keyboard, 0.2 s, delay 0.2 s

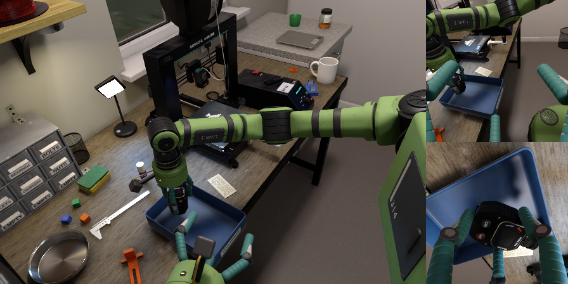R -145 652 522, -1 100 0, -87 -1 49, 63. L -24 467 288, 30 24 92, 93 -30 -22, 102. Camera 1511, -5 65 75, 100 7 0

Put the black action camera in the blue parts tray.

R> x4
